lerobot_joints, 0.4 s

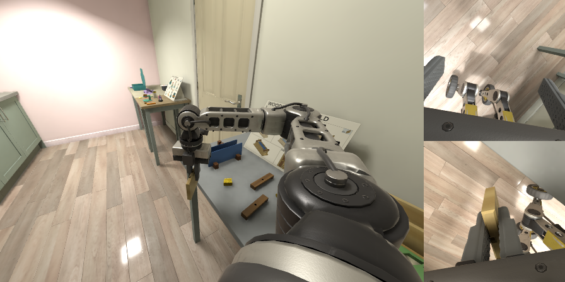R joints 81 81 -80 115 -91 92 100, 365 -373 972, 0 0 -100, -92 -39 0, 11. L joints 145 72 -120 114 -67 85 -129, 397 289 1150, 28 -22 -93, 14 -95 27, 110. Torso joints 425. Base. Head -56 29. Camera 90 -75 1326, 49 -73 -48, -83 -56 0
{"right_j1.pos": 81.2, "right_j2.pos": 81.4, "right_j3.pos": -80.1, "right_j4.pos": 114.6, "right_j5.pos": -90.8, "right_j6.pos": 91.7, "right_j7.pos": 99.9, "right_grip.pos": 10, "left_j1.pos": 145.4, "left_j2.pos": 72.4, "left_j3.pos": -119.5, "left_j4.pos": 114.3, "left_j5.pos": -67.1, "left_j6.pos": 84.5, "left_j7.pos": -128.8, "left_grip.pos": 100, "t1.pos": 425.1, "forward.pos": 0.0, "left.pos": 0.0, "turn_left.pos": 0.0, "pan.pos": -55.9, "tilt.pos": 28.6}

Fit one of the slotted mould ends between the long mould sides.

{"right_j1.pos": 81.2, "right_j2.pos": 81.6, "right_j3.pos": -80.1, "right_j4.pos": 114.7, "right_j5.pos": -90.8, "right_j6.pos": 91.7, "right_j7.pos": 99.8, "right_grip.pos": 0, "left_j1.pos": 145.2, "left_j2.pos": 71.8, "left_j3.pos": -119.5, "left_j4.pos": 113.9, "left_j5.pos": -66.9, "left_j6.pos": 84.7, "left_j7.pos": -129.3, "left_grip.pos": 100, "t1.pos": 425.1, "forward.pos": 1.1, "left.pos": 0.0, "turn_left.pos": -3.2, "pan.pos": -55.9, "tilt.pos": 28.6}
